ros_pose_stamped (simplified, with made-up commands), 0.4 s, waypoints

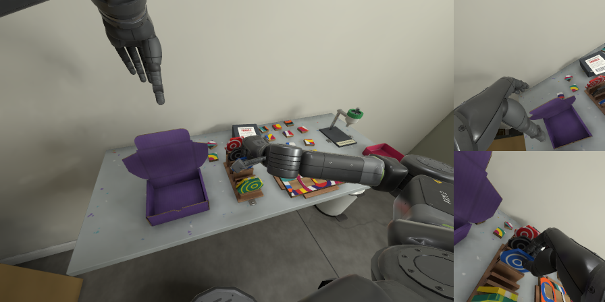R 455 -252 119, 33 -3 -94, 94 -8 33, 6, tips 15 34 124, 21 55 126, 4 55 126, -13 52 122, -28 53 110. L 476 -25 398, 0 0 -100, -100 0 0, 96, tips 15 12 123, 21 -106 124, 4 -106 125, -13 -107 122, -28 -104 102. Base. Camera 92 -33 546, 67 -27 -69, -36 -93 1
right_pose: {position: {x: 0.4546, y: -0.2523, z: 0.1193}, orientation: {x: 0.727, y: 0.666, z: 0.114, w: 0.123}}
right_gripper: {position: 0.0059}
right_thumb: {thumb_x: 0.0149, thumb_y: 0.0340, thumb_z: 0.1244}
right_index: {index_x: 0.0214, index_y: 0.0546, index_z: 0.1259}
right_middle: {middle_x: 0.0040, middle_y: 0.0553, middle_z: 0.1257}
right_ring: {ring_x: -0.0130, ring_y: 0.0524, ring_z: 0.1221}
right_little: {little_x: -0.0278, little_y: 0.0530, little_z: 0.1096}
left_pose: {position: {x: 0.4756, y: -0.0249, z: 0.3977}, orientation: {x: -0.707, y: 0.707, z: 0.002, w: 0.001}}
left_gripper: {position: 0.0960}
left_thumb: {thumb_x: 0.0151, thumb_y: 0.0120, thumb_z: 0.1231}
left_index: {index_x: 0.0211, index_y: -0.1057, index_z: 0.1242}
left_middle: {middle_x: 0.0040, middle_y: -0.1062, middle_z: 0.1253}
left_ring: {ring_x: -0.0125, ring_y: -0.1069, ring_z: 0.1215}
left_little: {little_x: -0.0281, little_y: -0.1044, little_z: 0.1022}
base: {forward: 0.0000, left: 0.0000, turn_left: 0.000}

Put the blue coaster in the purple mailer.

right_pose: {position: {x: 0.4498, y: -0.2280, z: 0.1753}, orientation: {x: 0.702, y: 0.697, z: 0.111, w: 0.101}}
right_gripper: {position: 0.0000}
right_thumb: {thumb_x: 0.0170, thumb_y: 0.0521, thumb_z: 0.1184}
right_index: {index_x: 0.0199, index_y: 0.0455, index_z: 0.1214}
right_middle: {middle_x: 0.0045, middle_y: 0.0518, middle_z: 0.1230}
right_ring: {ring_x: -0.0121, ring_y: 0.0483, ring_z: 0.1208}
right_little: {little_x: -0.0276, little_y: 0.0526, little_z: 0.1095}
left_pose: {position: {x: 0.4753, y: -0.0247, z: 0.3979}, orientation: {x: -0.707, y: 0.707, z: 0.002, w: 0.001}}
base: {forward: 0.0001, left: 0.0000, turn_left: 0.000}
